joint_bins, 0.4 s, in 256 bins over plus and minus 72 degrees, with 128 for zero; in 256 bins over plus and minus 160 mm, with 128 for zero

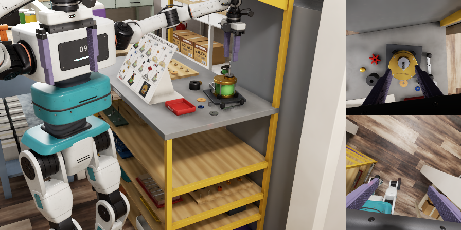R joints 130 42 -89 94 -56 115 -121, 385 -215 390, 0 0 -100, 0 -100 0, 128. L joints 58 97 -41 62 -95 106 -145, 263 730 205, 0 0 -100, 93 -36 -1, 60. Torso joints 390. Base. Camera 1231 -768 727, -60 68 -43, 75 67 1

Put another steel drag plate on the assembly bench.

128 128 128 128 128 128 128 255 123 134 107 134 144 107 130 119 128 128 128 128
